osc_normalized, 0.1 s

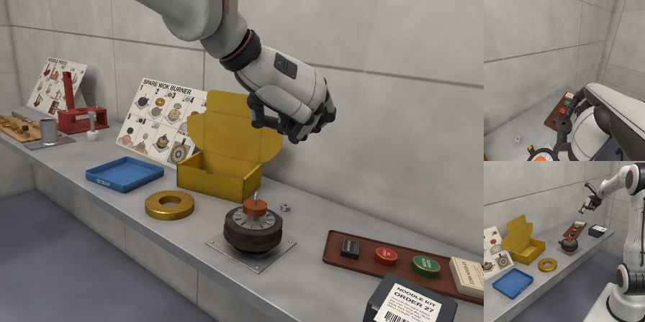R 576 -461 1112, 51 22 -83, 39 -92 0, 19, tips 24 39 155, 25 94 157, 9 64 89, -14 61 80, -31 59 72. Camera -5 -717 1285, 80 49 -36, 54 -84 7

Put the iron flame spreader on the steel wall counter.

[-0.023, -0.037, -0.073, -0.001, 0.003, 0.086, 0.95, 0.000, 0.000, 0.000, 0.000, 0.000, 0.000, 0.000, 0.000, 0.000, 0.000, 0.000, 0.000, 0.000, 0.000, 0.000]
